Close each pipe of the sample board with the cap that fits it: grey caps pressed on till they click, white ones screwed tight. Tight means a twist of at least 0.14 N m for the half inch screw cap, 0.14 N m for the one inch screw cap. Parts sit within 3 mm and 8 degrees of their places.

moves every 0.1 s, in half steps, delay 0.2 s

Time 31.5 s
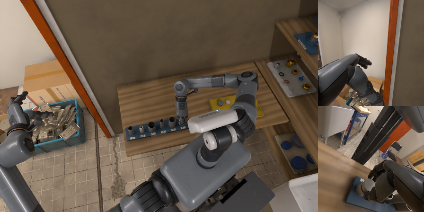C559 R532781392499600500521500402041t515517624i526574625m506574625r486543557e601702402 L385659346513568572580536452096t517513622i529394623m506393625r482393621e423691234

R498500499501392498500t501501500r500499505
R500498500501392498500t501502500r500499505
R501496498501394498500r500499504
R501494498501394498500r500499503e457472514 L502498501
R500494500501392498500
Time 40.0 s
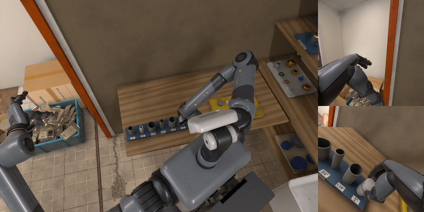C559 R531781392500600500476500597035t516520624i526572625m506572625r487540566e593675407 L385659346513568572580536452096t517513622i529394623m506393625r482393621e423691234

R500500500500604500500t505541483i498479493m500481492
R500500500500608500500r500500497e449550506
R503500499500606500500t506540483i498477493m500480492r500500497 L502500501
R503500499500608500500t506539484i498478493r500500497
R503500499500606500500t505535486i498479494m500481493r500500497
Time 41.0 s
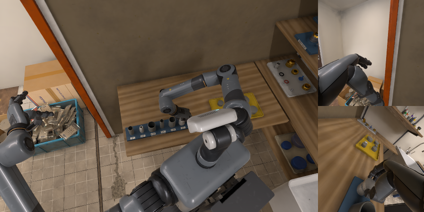C559 R532781393500600500597500476031t518523623i526571625m506571624r487541558e582698407 L385659346513568572580535452096t517513622i529394623m506393625r482393621e423691234

R502502496502606501500t501519495i499489497m500492497r500501499
R501502498501606503500r500501499
R501500498501606503500t501524493i499488497m500490497
R501500498499608502500t502530490i499485496m500487496
R501502498499606502500t503534488i499483495m500485495
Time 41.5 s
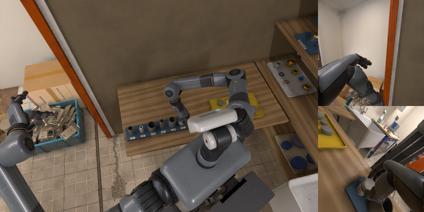C559 R532781393501600500532500405032t517522623i526570625m506570624r486543556e596702403 L385659346514568572580536452096t517513622i529394623m506393625r482393621e423691234

R501500498501600503500e574476471
R500500500501562503500 L499500497
R500500500501522503500t504531490m500486495
Rt504527492i499486497m500487496
Rt504520495i499490498m500491497r500501499
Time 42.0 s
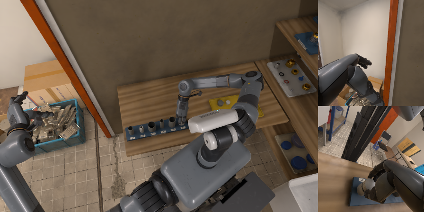C559 R532781392500600499474499403031t515523623i526570624m506571624r486543556e610698398 L385659346513568573580536452096t517513622i529394623m506393625r482393621e423691234

Rt502513497i499493498m500494498
R498500499500496500500t500505499i500497499m500498499r500499500
R498500499500492500500t499500500i500500499m500501500r500499501
R500500500500484500500t499499500i500501500
R500500500500470500500t499499500i500501500m500502500
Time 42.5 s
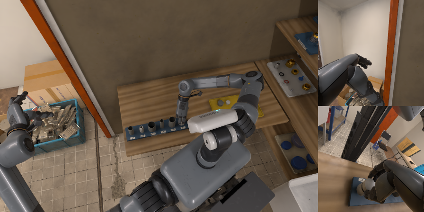C559 R532781392500600499477499403034t516521623i526571624m506571624r486542556e609698398 L385659346513568572580536452096t517513622i529394623m506393625r482393621e423691234

R498500499503438499500t499499500i500502500m500502500
R498500499503408499500t500494500i500505500m500505500r500500501
R498500499500394500500t500495500i500504500m500504500r500499505
R498500499499392497500t501498500m500502500r500498506
R498500499501392498500t501501500r500498507
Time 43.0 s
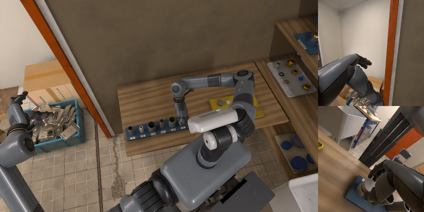C559 R532782393499600500539500408044t516516624i526576624m506577625r487542558e597701403 L385659346513568572580536452096t517513622i529394623m506393625r482393621e423691234

R500498500501392498500r500499505
R501494498501392498500 L502498501
R500490500503392499500t500501500r500500502
R500492500503392499500
R499496497501392498500
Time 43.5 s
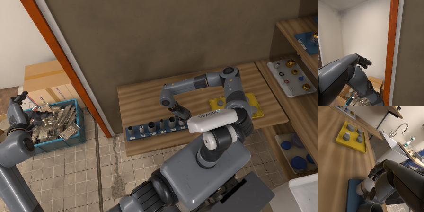C559 R532780393499600500600501494044t517517624i526576624m506577625r487540566e583698407 L385659346513568572580536452096t517513622i529394623m506393625r482393621e423691234

R499500497501392498500e485464509 L501500498
R498504499500394500500
R500506500500392500500
R500506500502392501500
R500502500502394501500
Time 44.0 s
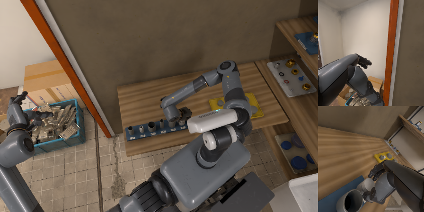C559 R531781393500600499565501576043t517517624i526576624m506577625r487540567e581689409 L385659346513568572580535452096t517513622i529394623m506393625r482393621e423691234

R501500498500394500500
R503500499500394500500
R503498499502400501500e561440481
R503498499502438501500
R500498500500480500500
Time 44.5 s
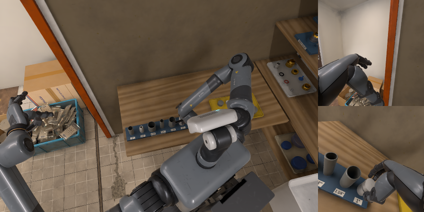C559 R531782392500600500472500596043t517517624i526576624m506577625r487540567e594675406 L385659346514568573580536452096t517513622i529394623m506393625r482393621e423691234

hold
hold
R500502500500504500500t500503500i500498500m500497500
R502502501500508500500t500505500i500496500m500495500
R502500501500516500500i500496500m500495500
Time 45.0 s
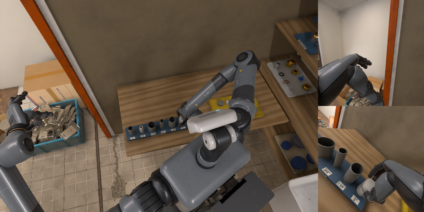C559 R531782392500600500464500593042t517518624i526576624m506576625r487540567e595673406 L385659346513568572580535452096t517513622i529394623m506393625r482393621e423691234

R500500500499530502500t500504500i500496500m500495500
R497500501499560502500t500499500i500496500m500499500
R498500499498580499500t501511498i500496499m500495498r500500499
R499500497499558497500t503524494i499491498m500490496r500500497
Rt504533489i499486496m500485494
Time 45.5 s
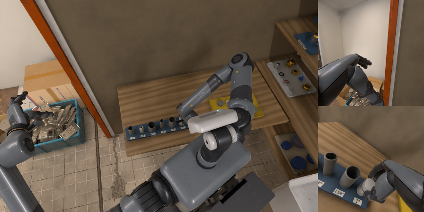C559 R531782392500600499511501599034t516522623i526572624m506572625r487540566e588680408 L385659346513568572580536452096t517513622i529394623m506393625r482393621e423691234

Rt505531490r500500497
Rt505531490i499484496m500483494r500500497
Rr500500497
Rr500500497
R502500501500524500500
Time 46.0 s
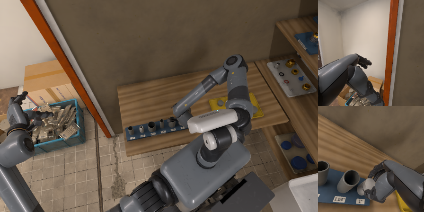C559 R531782392500600500515500599031t515523623i526571624m506572624r487540561e586682409 L385659346513568572580536452096t517513622i529394623m506393625r482393621e423691234

R502500501500562500500t506531489r500501497 L502500501
R503500499500588500500 L500500500
R503500499500596500500
R503500499500598500500r500501499 L502498501
R503500497500600500500
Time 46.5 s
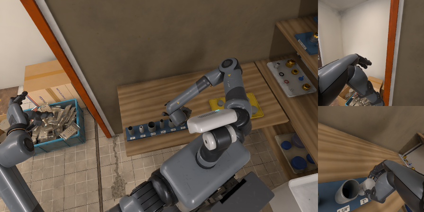C559 R531782393500600500565500576032t513523623i526571624m506572624r487541558e581690409 L385659346513568572580535452096t517513622i529394623m506393625r482393621e423691234

R508500492498578499500
R506500492500538500500 L504498495
Rt513531490i499487497m500481494r500501499
hold
R502500496497502501500
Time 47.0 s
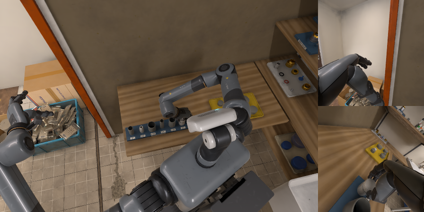C559 R531782393500600501595499532031t511523623i526570624m506571625r487542557e580696408 L385659347513568572580535452096t517513622i529394623m506393625r482393621e423691234

Rt511532489i499484496m500484494 L499500497
hold
hold
R500502500500532500500
R500502500500558500500
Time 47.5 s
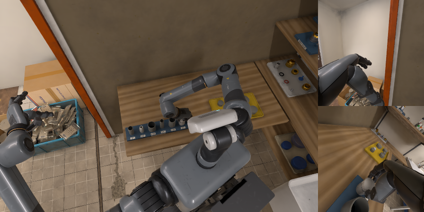C559 R532782392500600499595500532031t514523623i526571625m506570624r486543556e580696408 L385659346513568572580536452096t517513622i529394623m506393625r482393621e423691234

R499500502500544500500t511532489m500487495
R500500500500518500500
hold
R501500498
R501500498499508502500
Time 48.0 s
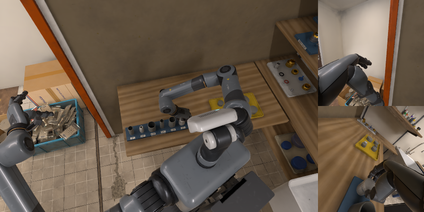C559 R532782393501600500600499505031t515523623i526571625m506570624r486543556e581698407 L385659346513568572580535452096t517513622i529394623m506393625r482393621e423691234

R500500500499534502500
R500500500500556500500
R499500502500544500500
R501500503
Rt512532489i498483495
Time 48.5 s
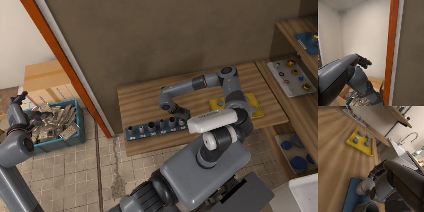C559 R531782392500600500598500479030t514523623i526571625m506569624r486543556e583700407 L385659346513568573580536452096t517513622i529394623m506393625r482393621e423691234

L501500503
R503500503500508500500
R503500503500526500500
R503500503500542500500t514532489m500488496
R502500505500534500500
R505500509502516501500
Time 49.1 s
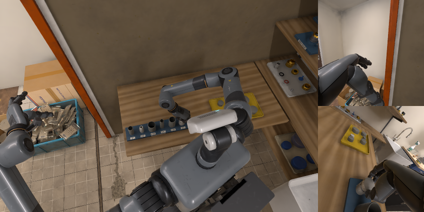C559 R531782392500600499594500467030t513523623i526572625m506567624r486543556e584701406 L385659346513568573580536452096t517513622i529394623m506393625r482393621e423691234

hold
Ri498482495m500493497
Rt511524493i499486496m500495498
R505500509t504508498i499495499m500498499
R504500506t500499500i500501500m500501500
Rt500499500i500501500m500501500
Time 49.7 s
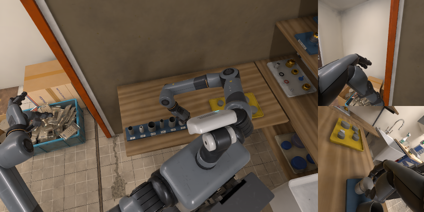C559 R531782391500600499591500458028t514524623i526572625m506565623r486543556e585701406 L385659346513567573580536452096t517513622i529394623m506393625r482393621e423691234

R502500505t501499500i500502500m500502500
Rt502499500i500502500m500502500
R501500503t502495500i500505500m500506500r500499502 L501500498
Rt503493500i501506500m500510500r500499505
Rt503495500i500503500m500509501r500498506
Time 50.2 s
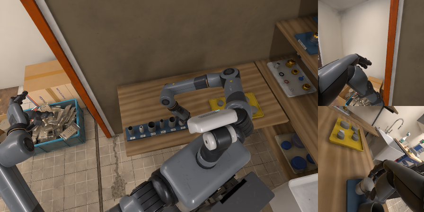C559 R531782392500600500590500457035t514520623i526575625m506569624r486543556e585701406 L385659346513568572580536452096t517513622i529394623m506393625r482393621e423691234

R500496500t502499500i500499500m500504501r500498506
R500476500i500499500r500499505
R504456502503500499500i500499500
R521446507515500491500r500500502
R544450515529500484500e512450507
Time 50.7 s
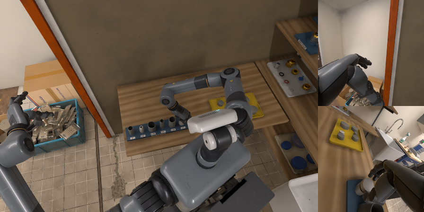C559 R531778392500600500590500457046t517515623i526578625m506578625r487540565e586699406 L385659346513568572580536452096t517513622i529394623m506393625r482393621e423691234

R564474524542498479500r500500501e508444508
R577500529547498477500e500456504
R585514535545500478500e509474500
R590520539537500479500e521486496
R593520541529500484500e536486492
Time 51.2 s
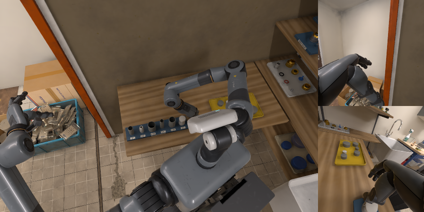C559 R547771399515593532591501458046t517515623i526578625m506577625r487540567e589687408 L385659346513568573580536452096t517513622i529394623m506393625r482393621e423691234

R595520542520500489500
R595520542 L502498501
R595520542501498498500
R595518543495498502500 L500500500
R592518544487498505500
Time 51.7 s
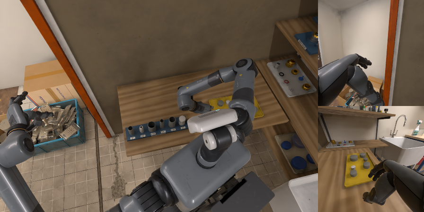C559 R572776411523584550591500458046t517515623i526578625m506577625r487540567e603682403 L385659346513568572580536452096t517513622i529394623m506393625r482393621e423691234

R594516545476498511500
R597514547467498516500
R593512547459500519500
R587512547453500523500
R575512544455498522500
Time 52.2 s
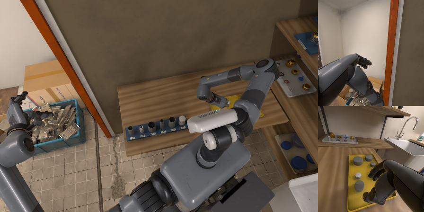C559 R600782424513596527591499459046t517515623i526578625m506577625r487540567e619674393 L385659346513568573580536452096t517513622i529394623m506393625r482393621e423691234

R561510535463498519500
R535506520477498512500
hold
R501498498
hold
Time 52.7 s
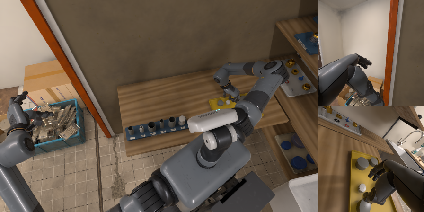C559 R612784431500600499591500459046t517515623i526578625m506577625r487540567e622673391 L385659346513568572580536452096t517513622i529394623m506393625r482393621e423691234

R500502500t500502501i500497500m500498500
R503518503t500504500i500498500
R506532507t501514498i499493499m500493498r500500498
R504538506t500503500i500498500m500499500r500501500
R501538503t500497500i500501500r500500501
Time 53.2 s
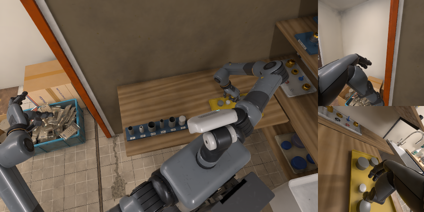C559 R613788431500600500592500460037t517521623i526574624m506574624r487540566e621675392 L385659346513568572580536452096t517513622i529394623m506393625r482393621e423691234

R501534498t499494501r500500501
R500528500
R500518500
hold
hold
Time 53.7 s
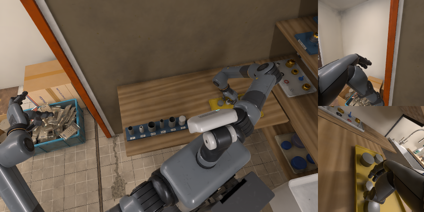C559 R613796432500600499592500460040t517519623i526575625m506575624r487540567e618681395 L385659346513568572580536452096t517513622i529394623m506393625r482393621e423691234

hold
hold
hold
R501498498
hold
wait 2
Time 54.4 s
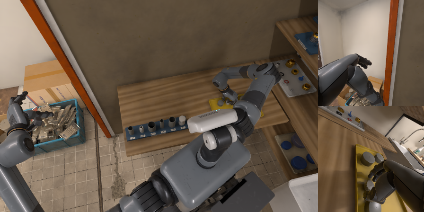C559 R613796432500600500592500460040t517518624i526575625m506575624r487540567e618680395 L385659346513568572580536452096t517513622i529394623m506393625r482393621e423691234

R500502500t500507500i500495500m500495500
Rt500512500i499489500m500489500
R500502500t500513500i499489500m500488500
Rt500508500i499492500
Rt501510497i500497499m500496498r500500499
Rt503526490i499490496m500489494r500500497
Rt505539480i499483492m500482490
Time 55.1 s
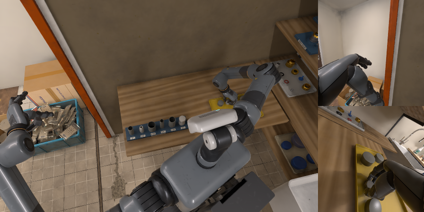C559 R613796432500600500592500460021t517528624i525565625m506566625r487540567e618681395 L385659346513568573580536452096t517513622i529394623m506393625r482393621e423691234

Ri499481492m500481490r500500497
R500486500t505538481i498478492m500478490r500500497
R501464498t505537482r500500497
R485448500508492497500r500500497
R457444503517478492500
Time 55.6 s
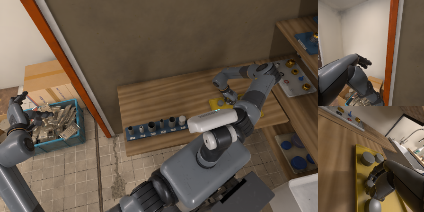C559 R613794432500600500592500460018t517531623i525565624m506566624r487540562e619678394 L385659346513568572580536452096t517513622i529394623m506393625r482393621e423691234

R431452507526468492500r500501497
R418468508533460490500
R414484508534458491500
R411490509535456496500r500501498
R413492505533454499500
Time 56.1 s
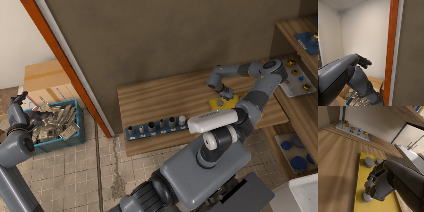C559 R598782433503598522599500485018t516531623i525565624m506566624r487541558e619673393 L385659346513568573580536452096t517513622i529394623m506393625r482393621e423691234

R409492498530452502500
R407492492524450504500e474506519
R403492486522448505500e474504519
R402490484517446505500e478510515
R404490480511448505500
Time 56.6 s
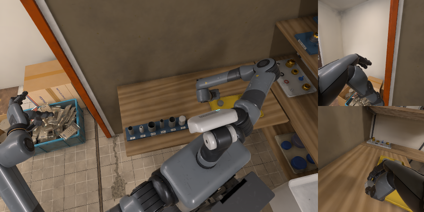C559 R573779434485588545595500530018t516531623i525565624m506566624r486542556e613676398 L385659346513568572580536452096t517513622i529394623m506393625r482393621e423691234

R406490476507448505500
R405490472505446504500
R406490470504446502500
R407488468500446500500
R407488468498446499500e476494511
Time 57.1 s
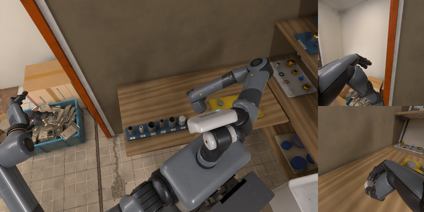C559 R546777427460583538569500572018t516531623i525565624m506566624r486542556e609678400 L385659346513568572580536452096t517513622i529394623m506393625r482393621e423691234

R406490465499446497500e451474522
R409490463498444495500e437456525
R414488462497444492500e444462517
R418490462497444488500e460474511
R425490461497444486500e462482507
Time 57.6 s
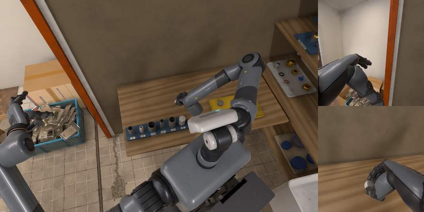C559 R520774416449585513524500597018t516531623i525565624m506566624r486542556e596671405 L385659346513568572580536452096t517513622i529394623m506393625r482393621e423691234

R433490460500446485500e457476508
R437492459503446484500
R438492458504446480500
R443492455507450479500
R448494453510450478500
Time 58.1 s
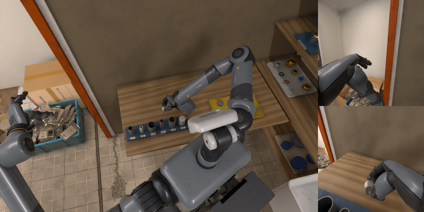C559 R500772403464593488468500595018t516531623i525565624m506566624r486542556e584665407 L385659346513568572580536452096t517513622i529394623m506393625r482393621e423691234

R454494451512450477500e420462493
R455494452514450478500
R456494450518448479500
R456496450519450482500
R458496451520452485500
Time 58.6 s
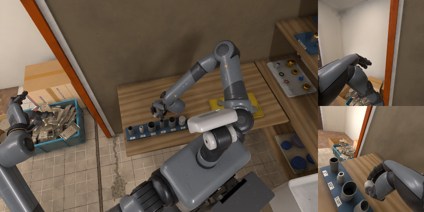C559 R489771391488599489431500573018t516531623i525565624m506566624r486542556e562656405 L385659346513568572580536452096t517513622i529394623m506393625r482393621e423691234

R470498465516464489500
R486498483507484494500
hold
hold
R504500502499500502500
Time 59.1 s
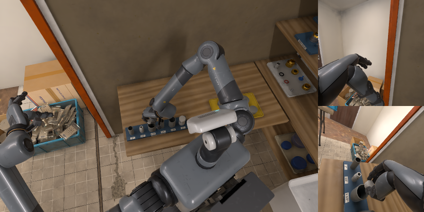C559 R482770383500600500412500548018t516531623i525565624m506566624r486542556e550652400 L385659346513568573580536452096t517513622i529394623m506393625r482393621e423691234

hold
hold
R475502491
R453504484
R441510481e443510480
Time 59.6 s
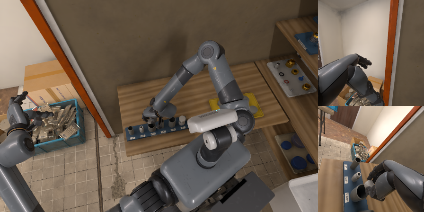C559 R482770383499600499412500548018t516531623i525565624m506566624r486542556e549652400 L385659346513568572580536452096t517513622i529394623m506393625r482393621e423691234

R441516481
R460526487
R483536495500500500500
R498532499
R502524501
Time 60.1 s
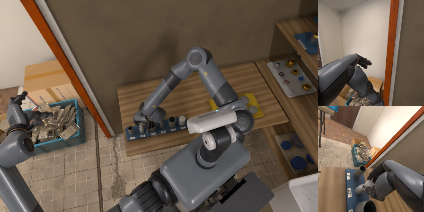C559 R469775378500600500412500548018t516531623i525565624m506566624r486542556e537658396 L384659346513568573580535452096t517513622i529394623m506393625r482393621e423691234

R500520500
R498518499
hold
R501504498
R501504498
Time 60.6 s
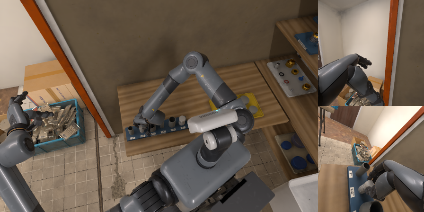C559 R469781378500600500412500548018t516530623i525564624m506566624r486542556e536663397 L385659346513568572580536452096t517513622i529394623m506393625r482393621e423691234

hold
R501504498500502500500t506537483i498480493r500501500
R499502497498518499500t505535484i499481493m500480490
R496500498498542499500t505533485i499482493m500481491
R495500498498574499500t505532486i499483494
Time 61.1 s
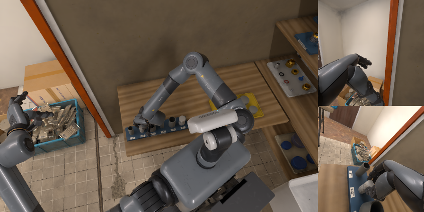C559 R469781378499600500415500553018t516530623i525564624m506566624r486543556e536664397 L385659346513568572580536452096t517513622i529394623m506393625r482393621e423691234

R496500498498600499500t505532487m500482492
R497500497500612500500t505532487i499484495e449548471
R499500497500614500500
R500500496498616499500t505531487
R500500496498616499500
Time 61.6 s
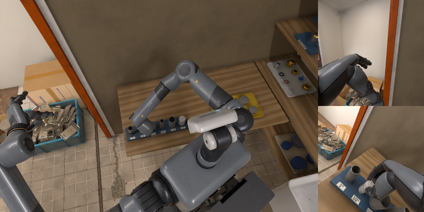C559 R468781379499600500498500600018t516530623i525565624m506566624r486543556e526675392 L385659346513568572580536452096t517513622i529394623m506393625r482393621e423691234

R502502495498616499500t505529488i499484494m500483492
R502502495498616499500
R503502493498616499500
R504502491498616499500t503531487i499482494m500482492
R504502491497614501500t503533486i499481493
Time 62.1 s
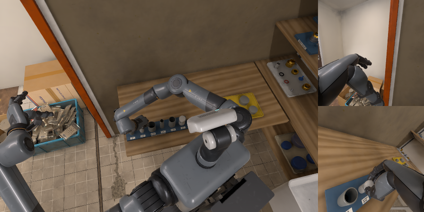C559 R468781379500600501581500558018t518530623i525565624m506565624r486543556e520691385 L385659346513568572580535452096t517513622i529394623m506393625r482393621e423691234

R504502491497614501500t502534485m500482492
R504502491497614501500
R505502489497608501500
R504502491498568499500
R502502490498524499500i499483494m500484493
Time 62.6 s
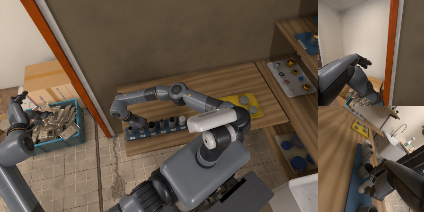C559 R468781380500600501591501458018t518529623i525564624m506563623r486543556e523702385 L385659346513568572580535452096t517513622i529394623m506393625r482393621e423691234

hold
Rt502534485i499484494m500485493
Rt501526490i499488496m500489495
R500502496498496499500t500509498i500496499m500496499
R499500502498492499500t500499500i500501500m500501500
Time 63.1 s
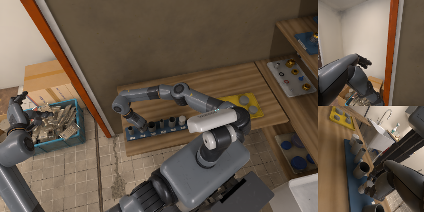C559 R468781380500600501586500449019t518528623i525564624m506563624r486543556e524703385 L385659346513568572580535452096t517513622i529394623m506393625r482393621e423691234

R497496503500478500500t500499500i500501500m500501500
R497492501500460500500t500499500i500502500m500501500
R496492500500428500500t500498500i500502500m500502500
R496496500500398500500t500496500i500503500m500503500 L501500503
R496498498502386501500m500503499
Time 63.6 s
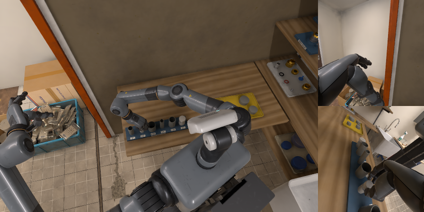C559 R468780380500600500598500480025t518526624i525568624m506567624r486543556e521700383 L385659346513568572580536452096t517513622i529394623m506393625r482393621e423691234

R496500498502384501500t500498500
R498500499500382500500
R499500497500384500500
R500502496502384501500i500499500
R502506496503386499500i500497500m500498500
